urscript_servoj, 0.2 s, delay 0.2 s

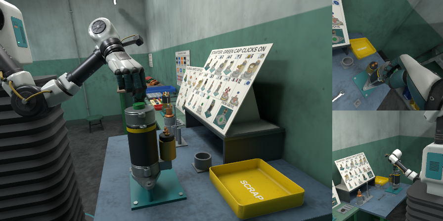R joints 24 12 102 -24 -102 53, 485 -394 253, 7 -5 -100, 42 -90 8, 1, tips 16 36 124, 23 53 125, 6 51 124, -10 40 60, -21 39 54. Torso joints 446. Base. Camera 460 -960 361, 17 95 -25, 98 -20 -7
servoj([0.4204, 0.2150, 1.7809, -0.4190, -1.7829, 0.9195])
rq_move(252)
set_thumb([0.016, 0.036, 0.124])
set_index([0.023, 0.053, 0.125])
set_middle([0.006, 0.051, 0.124])
set_ring([-0.010, 0.040, 0.060])
set_little([-0.021, 0.039, 0.054])
set_torso([0.446])
set_base([0.000, 0.000, 0.0000])

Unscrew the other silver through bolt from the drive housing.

servoj([0.2237, 0.5810, 2.0020, 0.2973, -1.5162, 0.4625])
rq_move(255)
set_thumb([0.015, 0.047, 0.120])
set_index([0.022, 0.049, 0.123])
set_middle([0.006, 0.050, 0.124])
set_ring([-0.010, 0.041, 0.057])
set_little([-0.021, 0.040, 0.052])
